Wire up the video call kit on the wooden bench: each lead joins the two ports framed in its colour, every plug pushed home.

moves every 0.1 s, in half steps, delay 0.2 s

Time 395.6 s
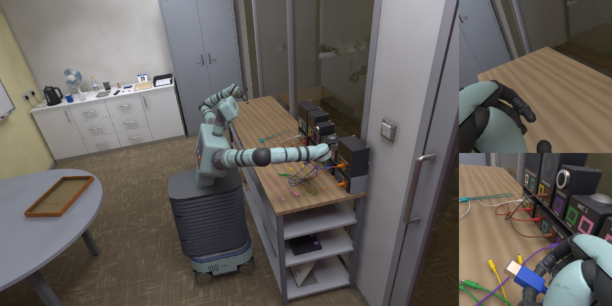C530 R574716581451581531554500584003t515527590i516548591m505538552e514671534 L508693774552585504508500400015t514480591i514441592m506464562e424690771

B502499455
B502499444
B502499438
B502499440
B502499447
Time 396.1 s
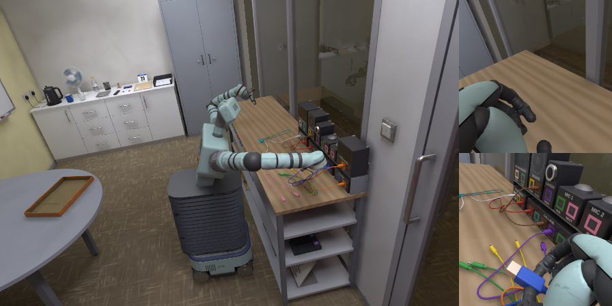C530 R567716562455581537564500577003t515527590i516548591m505538552e501671523 L526693763552585497495500400015t514480591i514441592m506464562e442690770

B502499459
B501500475
hold
hold
hold
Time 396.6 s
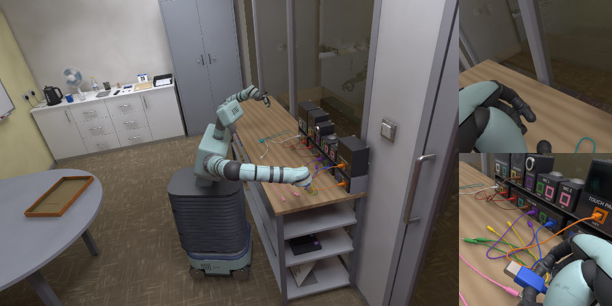C530 R552716538463581545577500564003t515527590i516548591m505538552e480671511 L547693742551585488478500403015t514480591i514441592m506464562e466690764

hold
hold
hold
hold
R503500507509512502500
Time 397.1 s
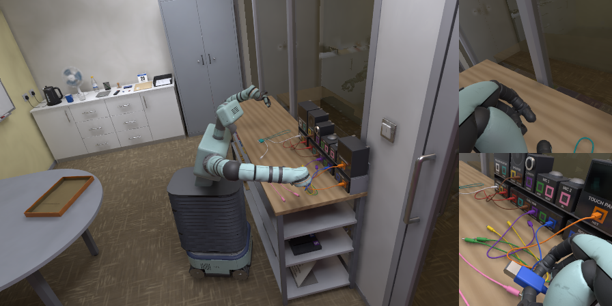C530 R552716538463581545577500564003t515527590i516548591m505538552e480671511 L547693743551585488478500403015t514480591i514441592m506464562e466690764

R513502514519526505500
R517504517527536503500
R520506521533544502500
R521508523535546502500t502519489i504483489m500500501
R521508525533546502500t502522486i504480486
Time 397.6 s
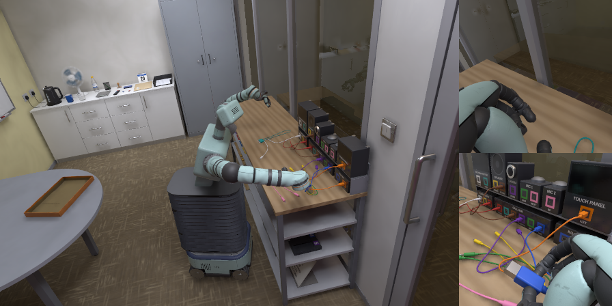C530 R555716541467575557585496553003t515527590i516548591m505538552e478673510 L547693743551585488478500403015t514480591i514441592m506464562e466690764

R523506526529548505500t503525483i505478483
R526506528526548509500t504527480i506476480
R528508531525550514500t505529477i507474477
R529508533521550516500t505530475i507474475
R529508535516552519500
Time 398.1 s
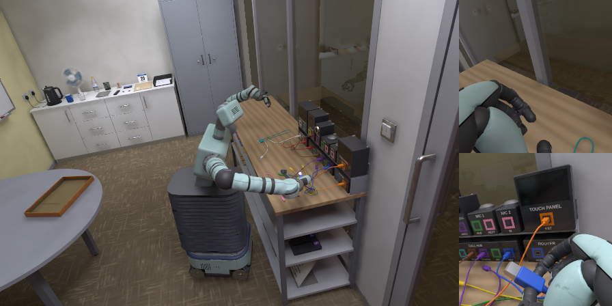C530 R563718548497553585599490510003t514527590i516548591m505538553e471678506 L547693743551585488478500403015t514480591i514441592m506464562e466690764

R532508539510554520500
R534506540502552524500
R534508538495548525500e551462531
R533506536486546525500e558468536
R529510537481544528500e568466546
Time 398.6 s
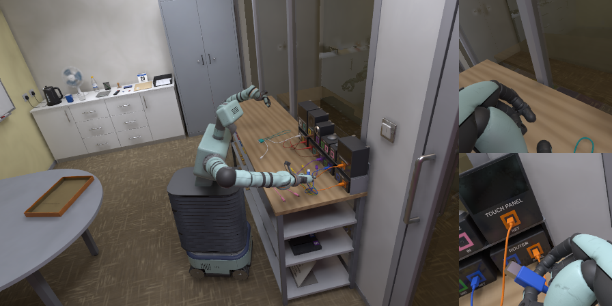C530 R574722559534543584590513458002t514528590i515549591m505538553e474674508 L547693743551585488478500403015t514480591i514441592m506464562e466690764

R529506535476542525500e574466555
R529504533474540523500e577472563
R526504532474542521500e582474576
R524504532471544518500
R524502530470544516500
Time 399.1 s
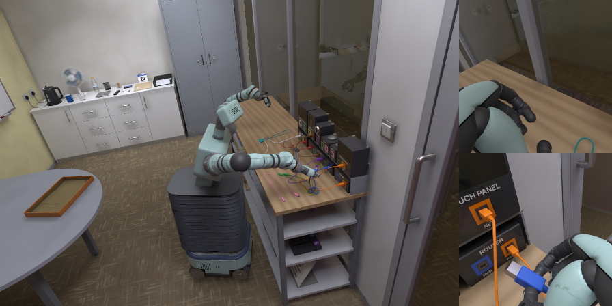C530 R583725567550566556560520423002t514528590i515549591m505538553e491665521 L547693743551585488478500403015t514480591i514441592m506464562e466690764

R525506526471544518500
R535524526475540517500
R545546524481532516500
R548564517489520508500
R549572511
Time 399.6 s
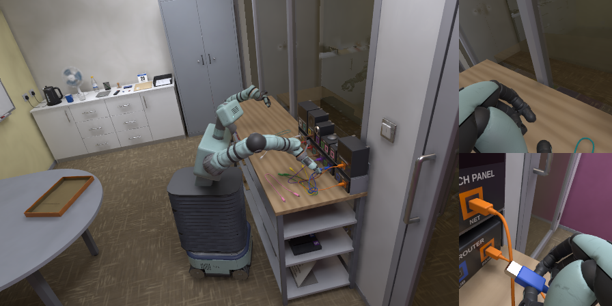C530 R591730573551585515522504403002t514528590i515549591m505538553e511660549 L547693743551585488478500403015t514480591i514441592m506464562e466690764

R546558508t506531473i508471473
R542540506
R534522506500498498500
R523510502
R510500500t506529475i508471475
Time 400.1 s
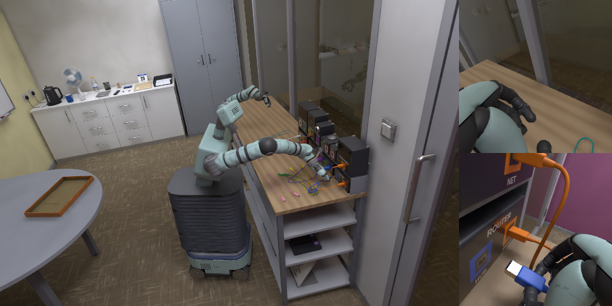C530 R605747577548587506513500401002t514529590i515549591m505538553e523675563 L547693743551585488478500403015t514480591i514441592m506464562e466690764

Rt505527478i507473478
R498498498500500500500t504524482i506475482m500501498
R498498498t503521486i505478486
Rt503518489i504481489
Rt503517490i504482490m500500501
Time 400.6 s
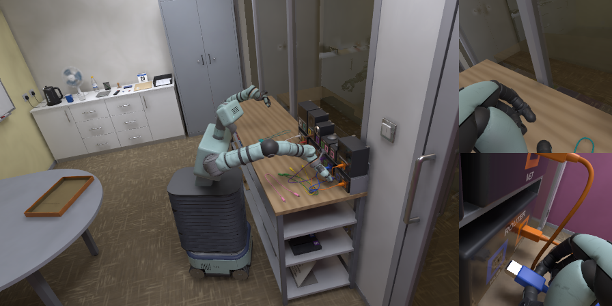C530 R608749578548587506513500401002t515529590i515549591m505538552e525679565 L547693743551585488478500403015t514480591i514441592m506464562e466690764

hold
R497496496
hold
R499496496
hold
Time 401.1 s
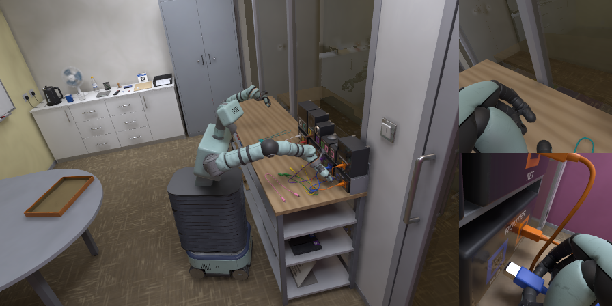C530 R608749578548587506513500401004t515527591i515548592m505539552e525679565 L547693743551585488478500403015t514480591i514441592m506464562e466690764

hold
hold
R504494497500496502500
R509494496501492504500
R510496498
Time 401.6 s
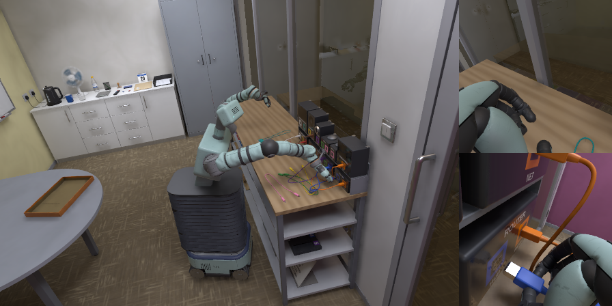C530 R608748577548588506514500401004t515527591i515548592m505539552e525679565 L547693743551585488478500403015t514480591i514441592m506464562e466690764

R508496499
R506496501500498500500
R504496501
hold
Rt503521488i504481487m500499500
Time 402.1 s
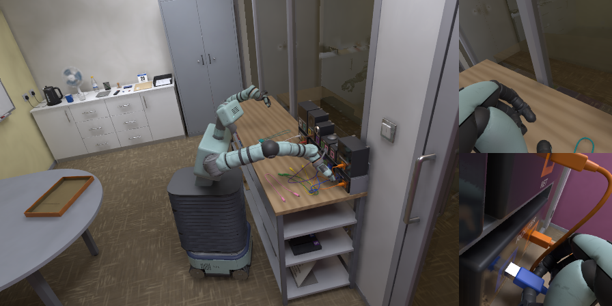C530 R611748577546588508517500402004t515527591i515548592m505539552e525680565 L547693743551585488478500403015t514480591i514441592m506464562e466690764

Rt503524485i505479484
Rt504526482i506476481
Rt505529479i506474478
Rt506531476i507473474
R500498500502500498500t506531475
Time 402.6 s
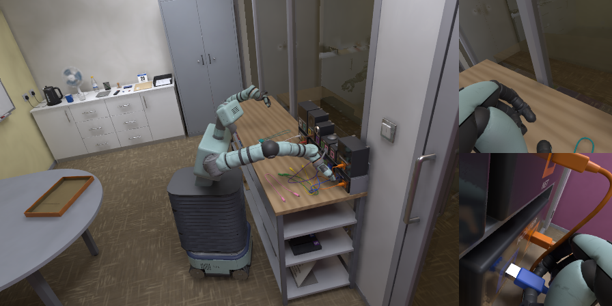C530 R611748577546588508517500402003t514527591i515548592m505538552e526681566 L547693743551585488478500403015t514480591i514441592m506464562e466690764

R502496500501500496500t506529477i507473476
R504492501500500492500t506527479i507474478
R507492505502500489500t506526480i506475479
R509492506502500487500t506526481i506475480
R514492508502500489500
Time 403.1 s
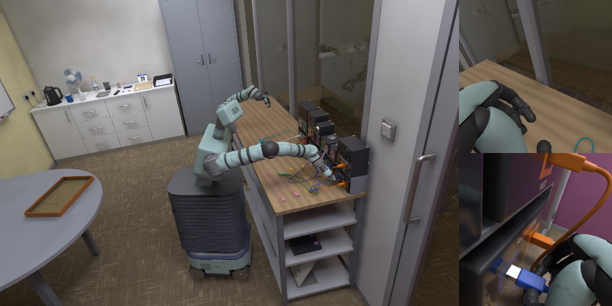C530 R612748577550586509517501401002t512528591i515549592m505538552e525680565 L547693743551585488478500403015t514480591i514441592m506464562e466690764

R516494509500498492500t507525482
R516494511
R518494511
R518494511500500498500
R516494511t510524484i506475480
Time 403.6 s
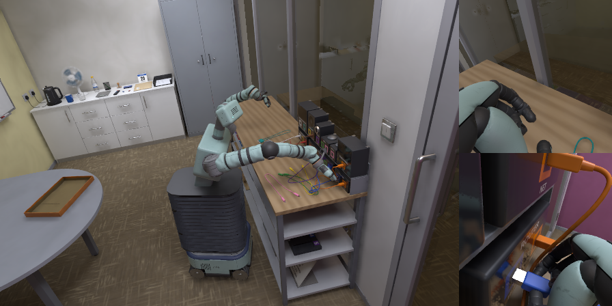C530 R614747578555583510517501401001t508529590i515549593m505538552e526681565 L547693742551585488477500403015t514480591i514441592m506464562e466690764

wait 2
R506494511
Rt511522486
hold
R507492513
R505490515
R507488517
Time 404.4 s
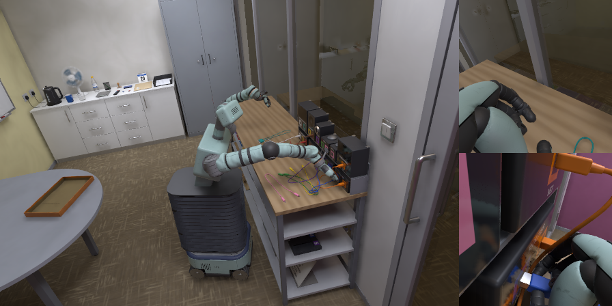C530 R616747578556583510516501401001t507530589i515549593m505538552e526683567 L547693742551585488478500403015t514480591i514441592m506464562e466690764

R508488519
R512488518
R512488518
R509490517
hold
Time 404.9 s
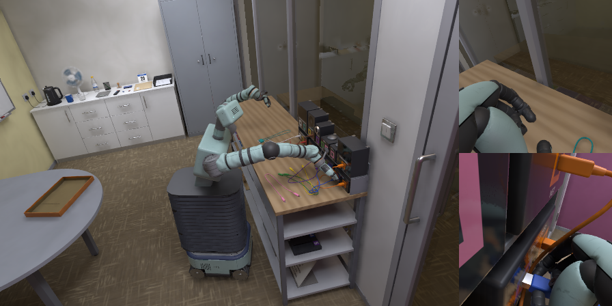C530 R616747578556583510516501401001t506531589i515549594m505538552e527683568 L547693742551585488478500403015t514480591i514441592m506464562e466690764

hold
R508488519
hold
R508486521
R508484523
R508484523
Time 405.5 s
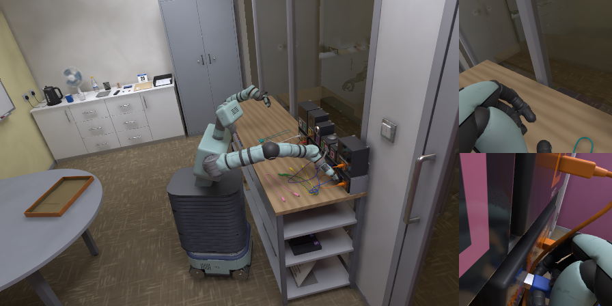C530 R616747579556583510515501401000t506531589i515550594m505538552e527683568 L547693742551585488478500403015t514480591i514441592m506464562e466690764

R510484522
hold
R510484522
hold
hold
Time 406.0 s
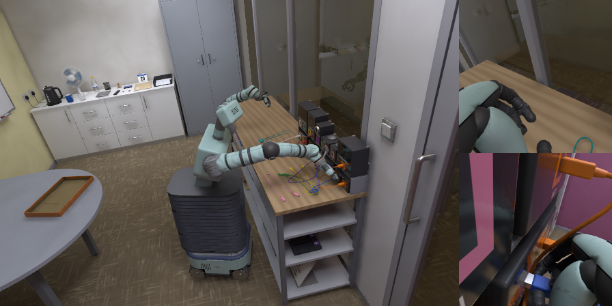C530 R616747579555583509515501401000t506531590i515551594m505538552e527683569 L547693742551585488477500403015t514480591i514441592m506464562e466690764

hold
R504492509t512521484i507472478
R498498500t511517488i506477483m500500502
R498498500t509506496i503489492m500498504
R498498502t507495500i500502497m500499509
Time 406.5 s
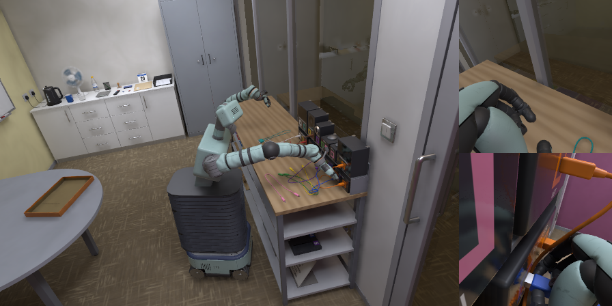C530 R616747579556583510516501401000t506531590i515551594m505538552e527683568 L547693742551585488478500403015t514480591i514441592m506464562e466690764

R490496502t506493500i499505498
R481496497t504493501i498504498m500500507
R472496493500498500500m500501505
R470496491t501499500m500501504
R472498491m500500502
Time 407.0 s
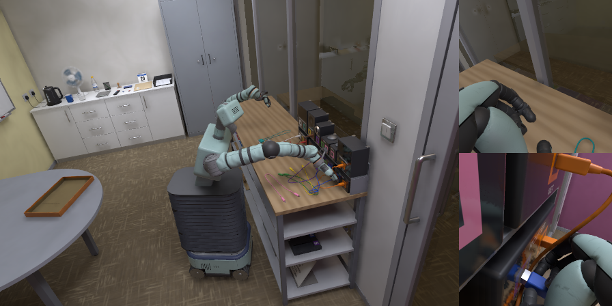C530 R615747579556582510517501401007t514526590i515555592m505536560e526681566 L548693743551585488478500403015t514480591i514441592m506464562e466690765

R474498493i500499500m500500499
R483496495t499500500
hold
hold
hold
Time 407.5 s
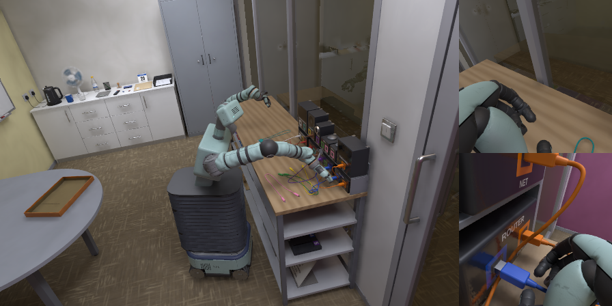C530 R608747577556582510518501402010t515523590i514556591m505537563e524677561 L547693743551585488478500403015t514480591i514441592m506464562e466690764

R500500498t500505500i500495500
R500502498
R500500498
Ri500495500
hold
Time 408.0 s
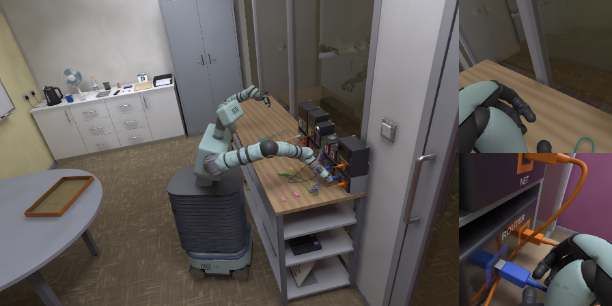C530 R608748577556582510518501402004t514527591i515552591m505537562e524677562 L547693743551585488478500403015t514480591i514441592m506464562e466690764

Rt500501500i500497500
Rt500503500i500499500
Rt501503498i501495498
Rt502512493i503487492m500500498
Rt503516490i504483489m500500497
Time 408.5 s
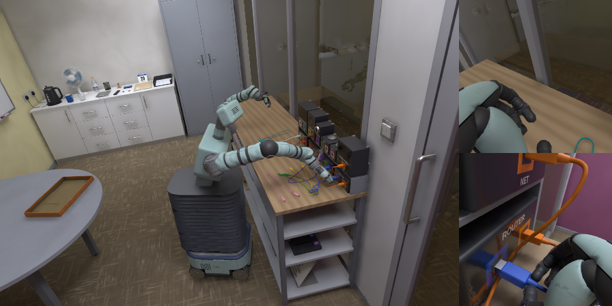C530 R609748577556583510518501402001t514529591i515548592m505537562e524677562 L547693743551585488478500403015t514480591i514441592m506464562e466690764

R500494500t502513492i503486491
R500490500t501510495i502491495m500500497
R502490502t501506498i501494498
R507492503m500500497
R509492502
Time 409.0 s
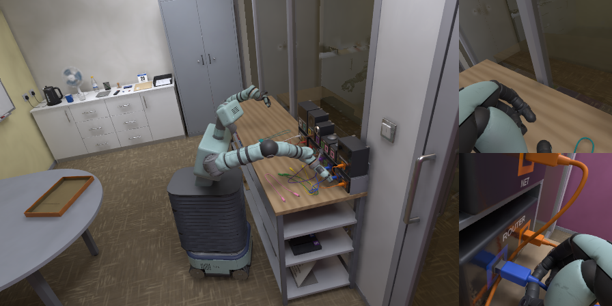C530 R609747577555583510517501402000t515532589i516544590m506537559e524677562 L547693743551585488478500403015t514480591i514441592m506464562e466690764

R513494504t501505498i501495498m500500497
R517496505t501504499i501496499
R520494506t500503499i500497499m500500498
Rt500502500i500498500m500500498
Rt500501499i500499500
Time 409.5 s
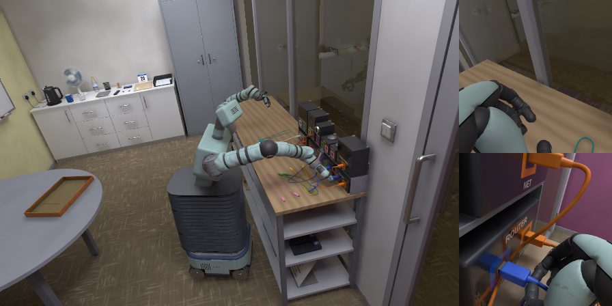C530 R610747578556583510517501401000t515531590i516544590m506538556e524678563 L547693743551585488478500403015t514480591i514441592m506464562e466690764

Rt501501500i500499501m500499501
R513494504m500499502
Rm500499503
R513494504
R513496502
R514496501t501501500m500500502
hold
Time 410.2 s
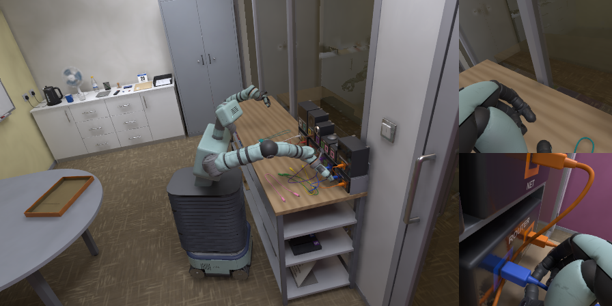C530 R610747578556582510517501401000t514531590i516544590m506537557e525679563 L547693743551585488478500403015t514480591i514441592m506464562e467690764

Rt501500500i500499501
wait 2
Rt501501500
R513494504t501500500i500500501
R511494502t500496501i499506502m500500502
R506496501t500491501i498512502
R502496500t500490502i498514502
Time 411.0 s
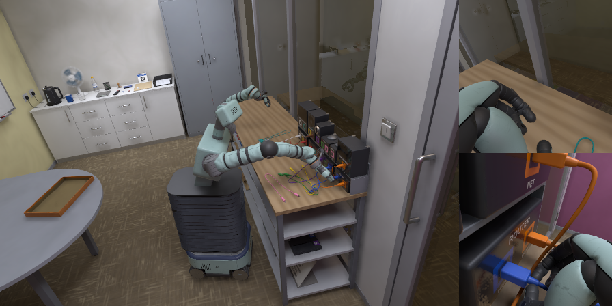C530 R610748577556582510517501401000t514530590i516545590m506536558e525679563 L547693743551585488478500403015t514480591i514441592m506464562e467690764

R495490497t500491501i498514501m499500502
R489478494t500496499i498510501m499500504
R476466492t500499499i499503500
R464456493i500499500
R451458491m501500500
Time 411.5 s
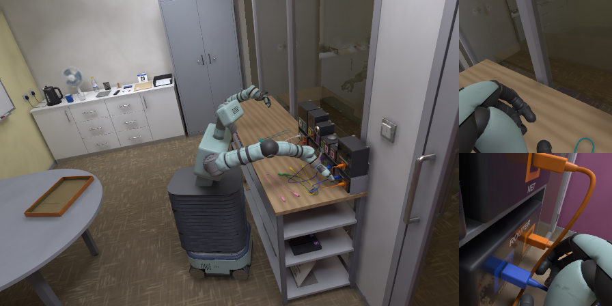C530 R610746578556582510518501402016t514519591i514560591m505536561e524677562 L548694743550586488478500403015t514480591i514441592m506464562e466690765

R437468488m500500499
R435480488m500500499
R445490490
R464498493
R485498495
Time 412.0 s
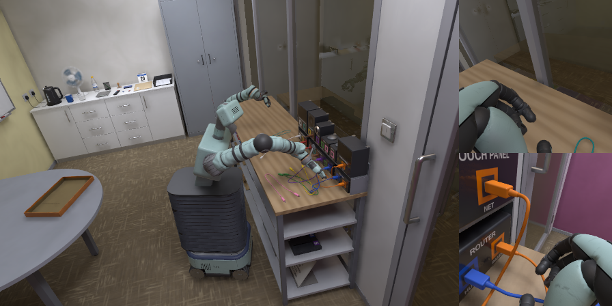C530 R596737575556582511518501402016t514520590i514560591m505536562e516665555 L547693743551585488478500403015t514480591i514441592m506464562e466690764

hold
hold
hold
B500500504
B498500517
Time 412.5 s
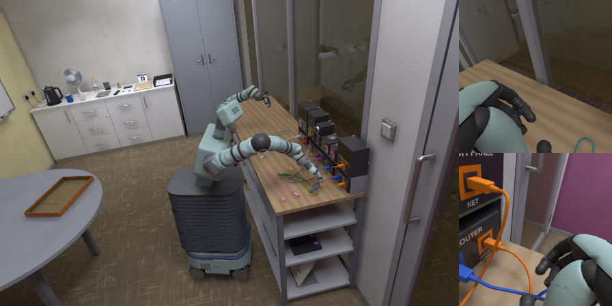C530 R592737574556582510518501402016t514520590i514559591m505536562e514663553 L548693743551585488478500403015t514480591i514441592m506464562e466690764

B497500535
B496500550
B495501559
B494501562
B494501558
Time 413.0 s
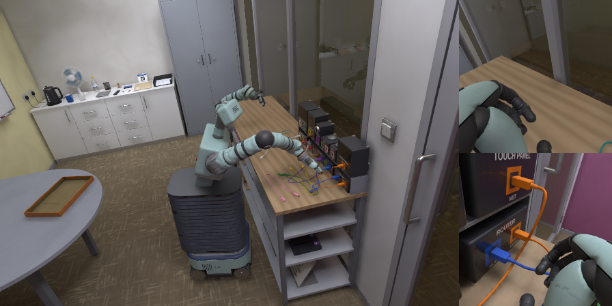C530 R596737590554582516527501404016t514520590i514559591m505536562e521663562 L536693754552585493487500401015t514480591i514441592m506464562e452690768

R497498496 B495500548
B497500534
B499500517
hold
hold
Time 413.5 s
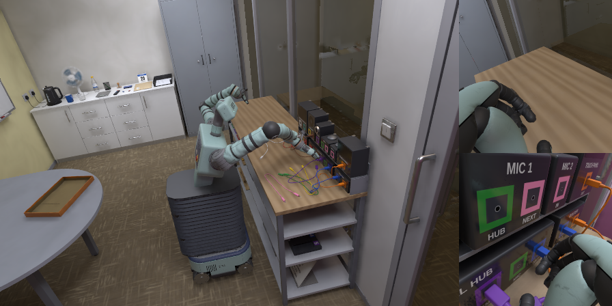C530 R599737625550582526545500411016t514520590i514559591m505536562e531663582 L507693774552585503507500400015t514480591i514441592m506464562e424690771

hold
hold
hold
hold
hold
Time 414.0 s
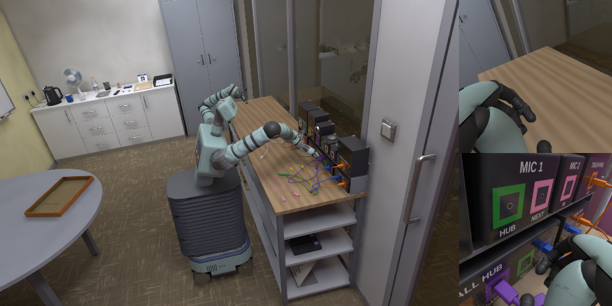C530 R599737626550582526546501411016t514520590i514559591m505536562e532663583 L507693774552585504507500400015t514480591i514441592m506464562e423690771

R491498485500486500500
R482498471500470500500
R476498462502460500500
R473498456502454498500
R473500454502450500500e473520391
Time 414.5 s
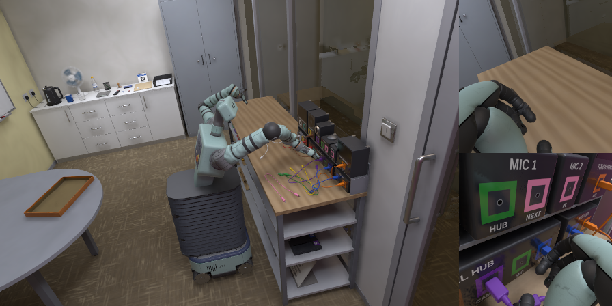C530 R597737623546582534559500419016t514520590i514559591m505536562e530662576 L507693774552585503507500400015t514480591i514441592m506464562e423690771

R473502456502448500500e469542382
R473500456502450500500e462552383
R477502455502452500500e459552402
R504508465500456500500e474542440
R530514478500466500500e498532478
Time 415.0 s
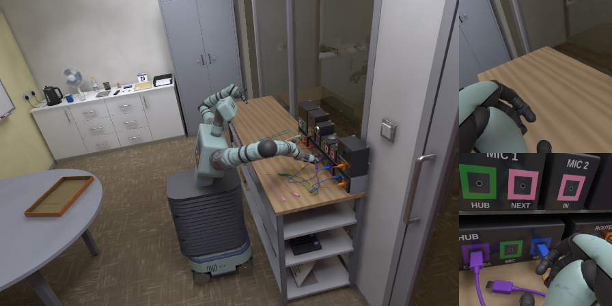C530 R589738611526582552589501455016t514520590i514559591m505536562e522669546 L507693774552585504507500400015t514480591i514441592m506464562e423690771

R541512492502482500500
R537508503
R521504502
hold
R498496498
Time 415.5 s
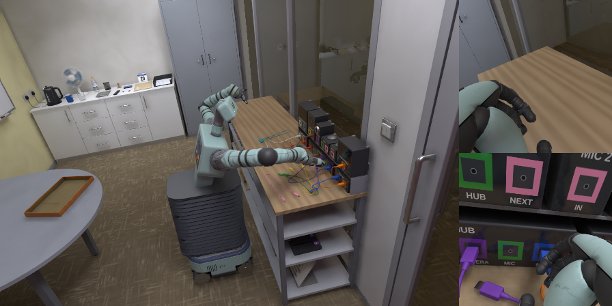C530 R597742608514582556597501475016t514520590i514559591m505536562e520676540 L507693774552585504507500400015t514480591i514441592m506464562e423690771

hold
hold
hold
hold
R498498500
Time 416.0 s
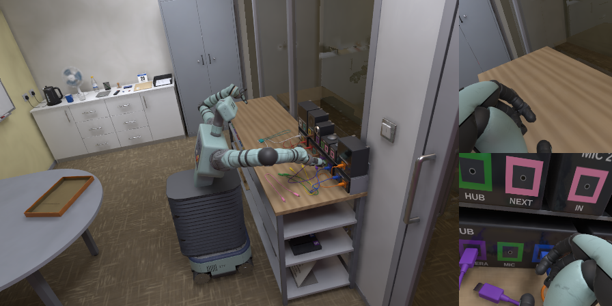C530 R597742608515581556597500474016t514520590i514559591m505536562e521676540 L507693774552585504507500400015t514480591i514441592m506464562e423690771

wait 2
R500506512500496500500
R504516524500494498500
R506522533500494498500
R507526539500494500500
R506528533500494500500
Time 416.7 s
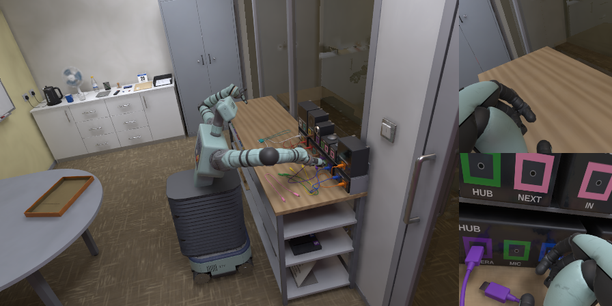C530 R598744611514582556597500476016t514520590i514559591m505536562e523677542 L507693774552585504507500400015t514480591i514441592m506464562e423690771

R504526524502494498500
R502522512
R499518504500500500500
R498512500
R498504498
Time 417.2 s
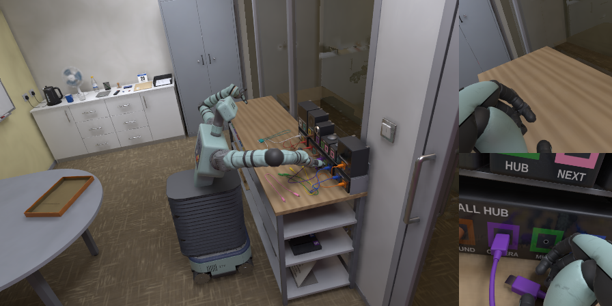C530 R600752619511581557598499481016t514520590i514559591m505536562e529683547 L507693774552585504507500400015t514480591i514441592m506464562e423690771

R498500498
hold
hold
Rt501504500i501495500
R500500498
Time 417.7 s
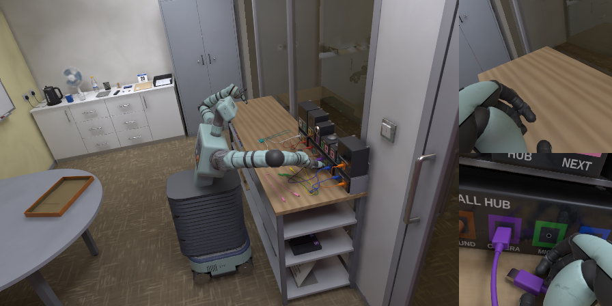C530 R600754619511582557598500481015t514520590i514559591m505536562e530684548 L507693774552585504507500400015t514480591i514441592m506464562e423690771

Rt500504500
Ri500495500
Rt499502500
Rt499502500i500495500
Rt500503500i501495500
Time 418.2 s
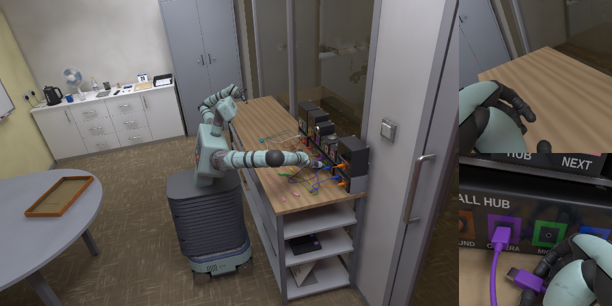C530 R600754619511582557598500481009t515524590i515554591m505536562e530684548 L507693774552585504507500400015t514480591i514441592m506464562e423690771

Rt499499500i500499500
Rt501512494i502489493m500500499
Rt503524486i505479484m500500497
Rt504530478i507474476
Rt504530477m500500497
